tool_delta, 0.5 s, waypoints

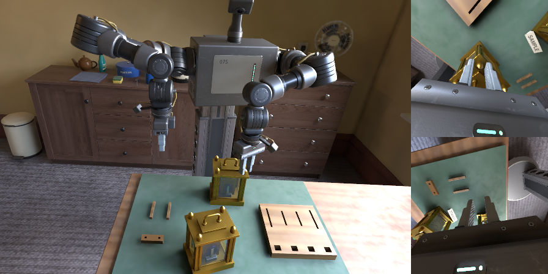R -120 526 835, 0 100 0, -5 0 100, 23. L 186 585 799, 0 100 0, -82 0 -58, 25. Base. Camera 765, 3 50 87, 100 -7 0

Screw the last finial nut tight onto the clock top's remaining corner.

R500500500 L499500500500500371500 B500500500
